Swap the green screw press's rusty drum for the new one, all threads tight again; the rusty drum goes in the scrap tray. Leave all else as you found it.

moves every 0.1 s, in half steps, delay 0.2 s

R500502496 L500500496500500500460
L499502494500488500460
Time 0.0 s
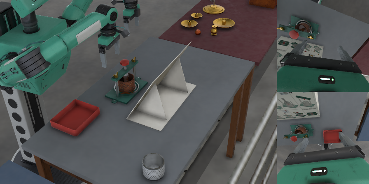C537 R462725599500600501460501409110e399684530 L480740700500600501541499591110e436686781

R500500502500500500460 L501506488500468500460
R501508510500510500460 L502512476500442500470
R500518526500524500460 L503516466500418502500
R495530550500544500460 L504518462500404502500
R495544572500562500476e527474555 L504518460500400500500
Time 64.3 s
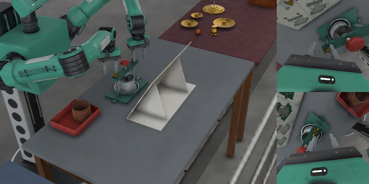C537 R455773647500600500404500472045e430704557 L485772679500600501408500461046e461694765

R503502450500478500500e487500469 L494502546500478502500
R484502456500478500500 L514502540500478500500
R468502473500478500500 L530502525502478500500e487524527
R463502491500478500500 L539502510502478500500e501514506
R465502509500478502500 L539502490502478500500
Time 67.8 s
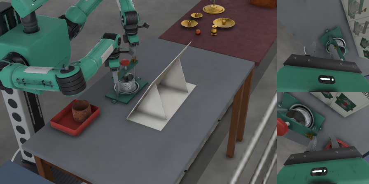C537 R458774633501600500522500402045e427715545 L481773692500600500534500406046e452695775

R518502540500478502500 L488500455500476498500
R535500533502478500500 L470500459500478498500
R540502524502476500500 L463502466500478500500
R515512513500472500500 L488510479498472502500
R486518505500466500500 L519518492498466502500e508510499
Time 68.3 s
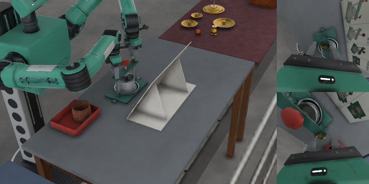C537 R462774643500600500543500410046e432717555 L478773682500600501553500415046e456686764

R482516500502470500500 L522516498500470500500e506512505
R492508497502476500500 L510508499500476500500
L504502498500486500500
R498500498500496500500 L502500498
hold
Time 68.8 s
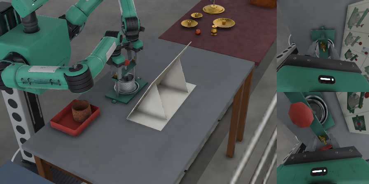C537 R460776644500600500565501424046e433720555 L480776681500600500573500432046e458686762

hold
R502502498500500500460 L500500498500500500460
R502502496500500500460 L500500496500500500460
R500502496500500500460 L500502496500500500460
R500502496500500500477 L502502496502500500477
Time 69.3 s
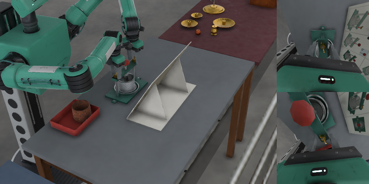C537 R460776645500600500565500424033e433720555 L480776681500600500574500432034e458686762

R500502498
hold
R500502498500508500500 L502502498500508500500
R500502498500540500500 L500502498500540500500
R500502498500574500500 L500502498500576500500
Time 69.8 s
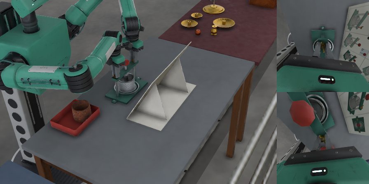C537 R460776644500600500565500424016e433719555 L480776681500600500573500432016e458686762

R500502498500592500500e499478512 L500502498500592500500e504532522
R500502498500594500500 L500502496500594500500
R500502498500594500500 L500502496498594500500
R500502498500592498500 L500502496498592500500
R500502500500582498500 L500502496500582500500e504528516
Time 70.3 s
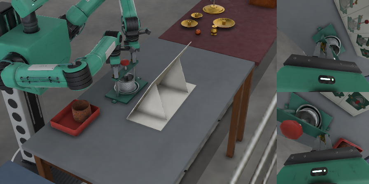C537 R460776644500600500497500400016e432715555 L480776681500600501508501400016e459691764

R500502500502568500500 L500502496500568500500
R500502500502548500500 L500502496498548500500
R502502500502530500500 L500502496498530500500
R502502500502514500500
L500502496500506502500
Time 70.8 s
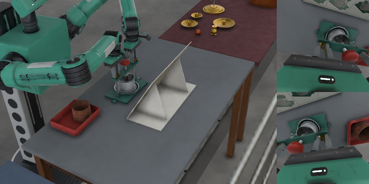C537 R460776644500600500440500420016e431712556 L480776681500600500450500414017e460694766

hold
hold
R502502500500502500530 L500502496500502500529
hold
R502502498502502500500
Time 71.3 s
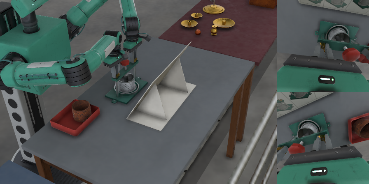C537 R460776644500600500437500422016e432712556 L480776681500600501447500415017e461694765

hold
R500498496 L500498498
R500482498 L500482498
R500462498 L502462498
R499438494 L504438500
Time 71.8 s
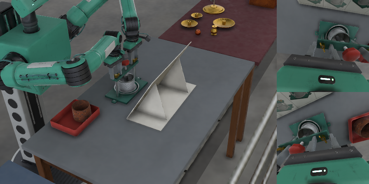C537 R460776644500600500437500423046e431711555 L480776681500600501446500416046e460694766

R495420487e486452505 L506420505e473496528
R486416475 L512414517
R479422462500500500540 L521422532500500502540
R478434456500500500540 L527434539500500502540
R478446456500500500540 L526446541500500500540
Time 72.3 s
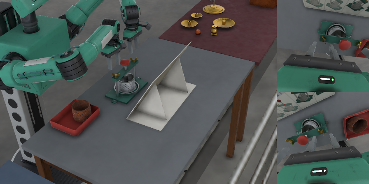C537 R458757641500600500437500423046e426701551 L482756684500600500446500416047e453691771

R481462464500500502540 L521462532500500500530
R486474473500500502523 L516474520502500500500
R494486483 L511486509
R499494490 L506494505
hold
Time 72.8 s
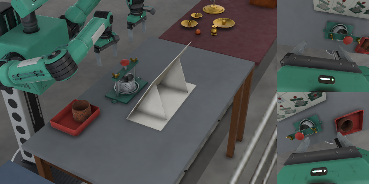C537 R453744632500600500437500423110e420697544 L487744693500600500446500416110e449693776

hold
hold
R500502496
hold
hold
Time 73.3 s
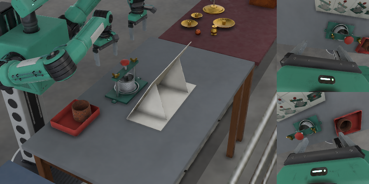C537 R453744632500600500437500423110e420697544 L488744694500600500446500416110e449693776

hold
hold
hold
hold
hold
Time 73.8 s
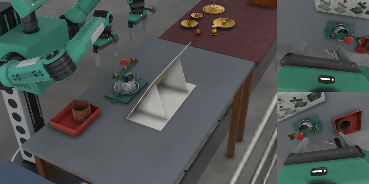C537 R452744632500600500437500423110e420697544 L488744694500600500446500416110e449693776

done
